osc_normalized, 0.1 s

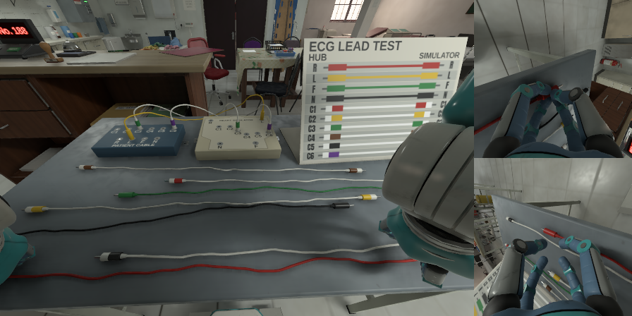R 236 -288 901, 8 -61 -79, 62 65 -44, 29, tips 0 -21 123, 21 0 123, 0 22 123, -21 0 123. L 237 365 867, 7 62 -78, -63 64 45, 2, tips 0 4 120, 13 0 121, 0 -11 121, -5 0 122. Base. Head -2 41. Camera 160 -4 1149, 75 -3 -66, -4 -100 0

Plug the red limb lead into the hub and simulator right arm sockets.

[0.000, 0.000, 0.000, 0.000, 0.000, 0.000, 0.53, 0.000, 0.000, 0.000, 0.000, 0.000, 0.000, 0.000, 0.000, 0.000, 0.000, 0.000, 0.000, 0.000, 0.000, 0.000, 0.000, 0.000, 0.000, 1.00, 0.000, 0.000, 0.000, 0.000, 0.000, 0.000, 0.000, 0.000, 0.000, 0.000, 0.000, 0.000, 0.000, 0.000, 0.000, 0.000, 0.000]
